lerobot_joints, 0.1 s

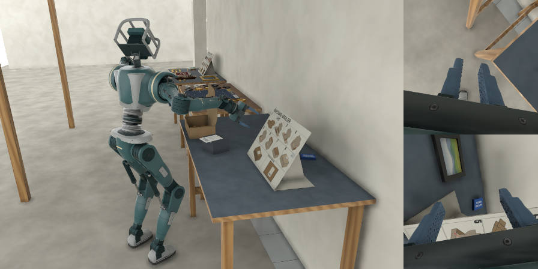R joints 96 121 -107 124 30 -44 -26, 349 -599 1004, 69 -47 -54, 45 -30 84, 80. L joints 109 53 -125 124 64 -60 -102, 446 216 929, 38 -1 -92, -1 -100 0, 24. Torso joints 410. Base. Camera -1094 -1649 1567, 66 67 -34, 70 -71 -2
{"right_j1.pos": 95.6, "right_j2.pos": 120.9, "right_j3.pos": -107.4, "right_j4.pos": 124.4, "right_j5.pos": 30.2, "right_j6.pos": -43.6, "right_j7.pos": -25.5, "right_grip.pos": 72, "left_j1.pos": 108.8, "left_j2.pos": 52.7, "left_j3.pos": -125.5, "left_j4.pos": 123.7, "left_j5.pos": 64.3, "left_j6.pos": -59.9, "left_j7.pos": -101.9, "left_grip.pos": 22, "t1.pos": 410.5, "forward.pos": 0.0, "left.pos": 0.0, "turn_left.pos": 0.0}

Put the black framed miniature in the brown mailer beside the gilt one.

{"right_j1.pos": 97.8, "right_j2.pos": 121.5, "right_j3.pos": -110.9, "right_j4.pos": 123.3, "right_j5.pos": 24.7, "right_j6.pos": -41.6, "right_j7.pos": -21.8, "right_grip.pos": 72, "left_j1.pos": 108.7, "left_j2.pos": 52.7, "left_j3.pos": -125.5, "left_j4.pos": 123.7, "left_j5.pos": 64.2, "left_j6.pos": -59.8, "left_j7.pos": -101.9, "left_grip.pos": 22, "t1.pos": 410.7, "forward.pos": 0.0, "left.pos": 0.1, "turn_left.pos": 0.0}
